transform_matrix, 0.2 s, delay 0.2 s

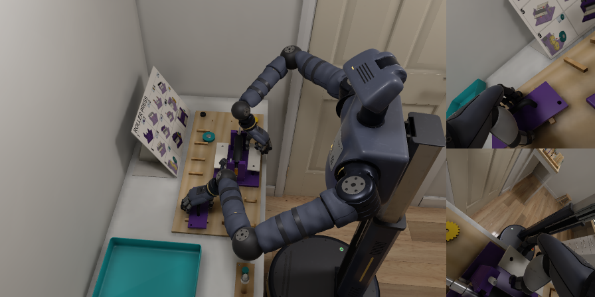R 399 -212 896, 17 9 -98, -98 -10 -18, 50, tips 15 15 124, 24 79 125, 6 79 125, -10 40 66, -22 39 60. L 572 71 836, 0 0 -100, -99 -11 0, 66, tips 16 -7 124, 21 -88 125, 4 -88 125, -12 -87 121, -28 -84 109. Base. Camera 293 947 2147, 14 -67 -73, -98 -20 0
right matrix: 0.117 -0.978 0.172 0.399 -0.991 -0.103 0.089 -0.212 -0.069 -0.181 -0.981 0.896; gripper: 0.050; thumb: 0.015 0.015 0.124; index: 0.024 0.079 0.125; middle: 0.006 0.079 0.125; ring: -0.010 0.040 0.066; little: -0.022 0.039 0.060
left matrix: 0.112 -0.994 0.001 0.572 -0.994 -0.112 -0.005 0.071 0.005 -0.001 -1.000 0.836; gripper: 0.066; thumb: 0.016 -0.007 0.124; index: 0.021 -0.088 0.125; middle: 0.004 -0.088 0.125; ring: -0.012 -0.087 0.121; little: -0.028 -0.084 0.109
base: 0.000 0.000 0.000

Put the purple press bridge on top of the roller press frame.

right matrix: 0.117 -0.978 0.172 0.401 -0.991 -0.103 0.089 -0.212 -0.069 -0.181 -0.981 0.895; thumb: 0.015 0.014 0.124; ring: -0.010 0.040 0.067; little: -0.021 0.039 0.060
left matrix: 0.112 -0.994 0.002 0.572 -0.994 -0.112 -0.005 0.071 0.005 -0.002 -1.000 0.836; gripper: 0.051; thumb: 0.016 -0.020 0.124; index: 0.021 -0.082 0.126; middle: 0.004 -0.083 0.125; ring: -0.012 -0.085 0.121; little: -0.028 -0.085 0.109
